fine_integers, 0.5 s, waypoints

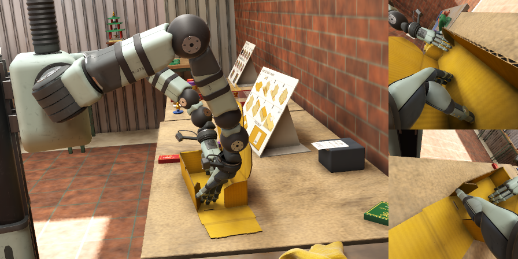R 418 -177 24, -6 -29 -95, -16 95 -28, 24, tips 49 86 64, 22 119 83, 4 125 90, -14 119 85. L 488 84 13, 3 -4 -100, 4 100 -4, 81, tips 12 10 103, 18 -89 104, 4 -87 105, -10 -90 102. Base. Camera 56 -1273 537, 26 93 -25, 95 -29 -7
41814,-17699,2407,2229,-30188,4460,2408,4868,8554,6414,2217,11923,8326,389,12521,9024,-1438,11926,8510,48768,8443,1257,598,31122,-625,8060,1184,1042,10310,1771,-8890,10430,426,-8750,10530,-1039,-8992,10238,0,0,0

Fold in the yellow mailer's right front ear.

42031,-20003,6138,1568,-30357,4437,2268,4496,8884,6052,2407,12327,7500,389,12680,8745,-1438,12131,8205,48619,8845,-399,527,31252,-579,7070,1290,-662,10615,1766,-8899,10433,125,-8273,10747,-1033,-8988,10242,-4,-1,-1
